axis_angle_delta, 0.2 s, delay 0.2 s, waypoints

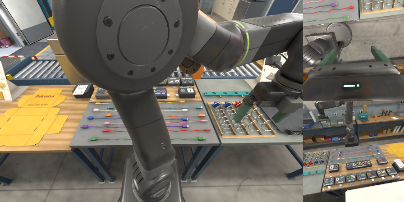R 152 -322 1198, 0 0 -100, 0 -100 0, 110. Base. Head 0 45. Camera -89 -1 1512, 71 0 -71, 0 -100 0

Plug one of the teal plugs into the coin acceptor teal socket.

position: 9.8 0.4 0.0; rotation: 0.63 -0.77 0.04 0.1
base: 0.0 0.0 0.0
head: -0.2 0.0
